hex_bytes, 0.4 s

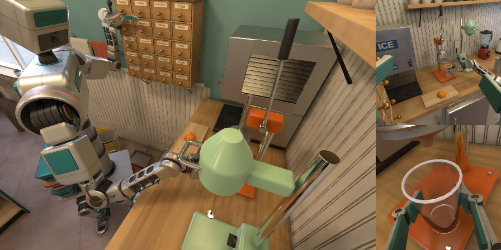R 172 669 491, 86 43 29, 31 0 -95, 64. L -350 188 1124, 69 7 -72, -70 29 -65, 144. Camera 752, 1 64 77, 100 -2 0

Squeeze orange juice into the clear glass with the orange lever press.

8C37FCA0C801800800A0A8007FF7FF801800800000
